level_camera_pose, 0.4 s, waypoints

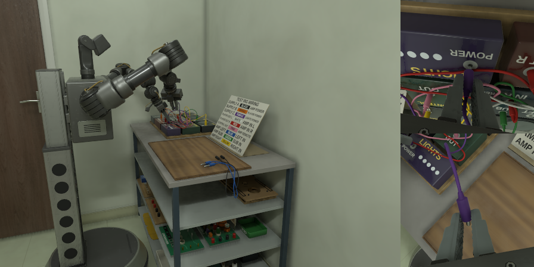R -145 278 1632, 12 86 49, 97 0 -24, 12. L -218 402 1907, 49 87 10, -20 0 98, 12. Base. Camera 501, 0 26 97, 100 0 0
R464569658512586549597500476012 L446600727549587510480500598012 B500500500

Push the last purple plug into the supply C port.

R464569658512586549597500476000 L445605727549587510480500598000
